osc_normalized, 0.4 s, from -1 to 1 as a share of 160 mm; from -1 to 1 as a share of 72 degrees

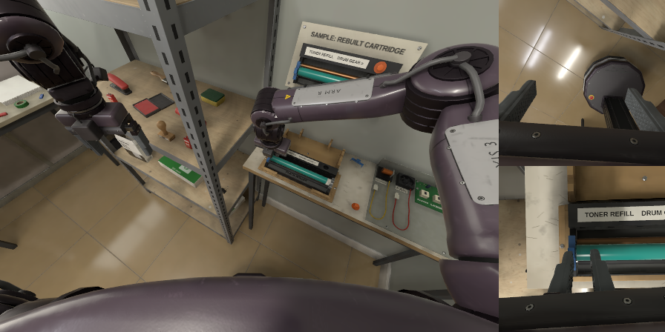R 581 -86 928, 37 -18 -91, -44 -90 0, 20. L 427 316 1112, 0 0 -100, 0 -100 0, 110. Base. Camera 131 4 1451, 59 0 -81, 1 -100 0

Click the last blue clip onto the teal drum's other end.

[-0.095, -0.542, 0.023, -0.017, -0.034, 0.239, 0.64, -0.003, -0.005, 0.003, 0.000, 0.000, 0.000, -1.00, 0.000, 0.000, 0.000]
